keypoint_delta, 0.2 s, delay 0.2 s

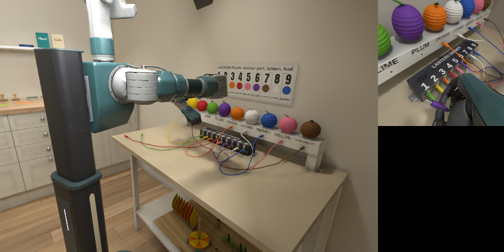R 36 334 1162, 5 88 48, 90 17 -41, 1, tips 18 35 106, 19 57 108, 7 45 63, -10 43 56, -22 42 51. Base. Camera 442, 1 29 96, 100 -2 0

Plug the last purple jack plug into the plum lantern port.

R542496502527497504513498500t500503499i501496498m500500501r500500500l501499501 B500500500
